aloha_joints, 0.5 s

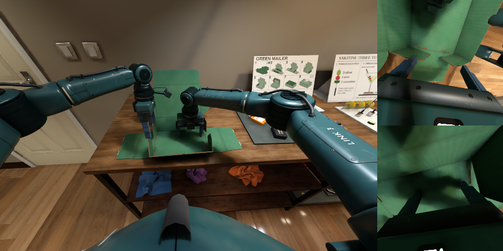R joints 87 12 -99 66 91 -80 54, 540 -42 15, 1 0 -100, 2 -100 0, 96. L joints 92 25 -91 74 101 -97 -38, 506 124 106, -19 0 -98, -98 -3 19, 108. Torso joints 420. Base. Camera 108 -6 456, 75 -5 -66, -7 -100 0
[1.610, 0.432, -1.595, 1.298, 1.759, -1.698, -0.669, 0.98, 1.510, 0.202, -1.728, 1.159, 1.581, -1.390, 0.938, 0.87, 0.420, 0.000, 0.000, 0.000]

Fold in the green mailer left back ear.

[1.583, 0.460, -1.604, 1.359, 1.715, -1.642, -0.646, 0.74, 1.482, 0.193, -1.738, 1.133, 1.577, -1.368, 0.922, 0.87, 0.419, 0.000, 0.000, 0.000]
